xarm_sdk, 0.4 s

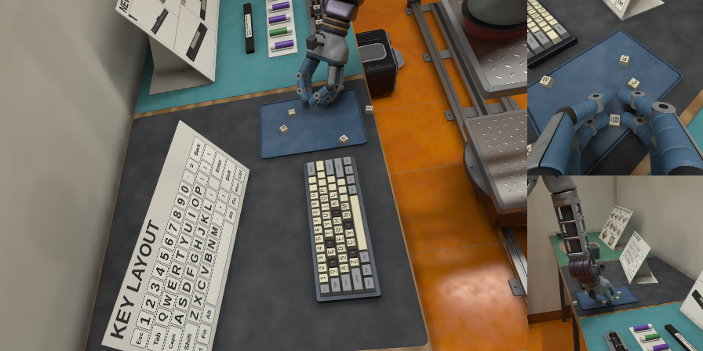R 745 149 32, 44 51 -74, 76 -65 0, 3, tips 18 -9 146, 18 10 147, -18 14 147, -18 -16 147. Base. Camera 736 840 731, 16 -57 -81, -98 3 -21
arm.set_servo_cartesian([744.9, 149.5, 31.5, 179.7, -42.0, 49.7])
arm.set_gripper_position(17)
arm.move_thumb(18.4, -8.8, 146.3)
arm.move_index(18.4, 9.7, 146.5)
arm.move_middle(-18.4, 14.2, 147.0)
arm.move_ring(-18.4, -15.9, 146.6)
base.move(0.0, 0.0, 0.0)

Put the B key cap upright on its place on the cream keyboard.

arm.set_servo_cartesian([745.1, 149.6, 55.2, 179.8, -42.1, 49.5])
arm.set_gripper_position(0)
arm.move_thumb(18.4, -3.8, 144.5)
arm.move_index(18.4, 2.6, 143.8)
arm.move_middle(-18.4, 6.2, 144.0)
arm.move_ring(-18.4, -8.9, 144.6)
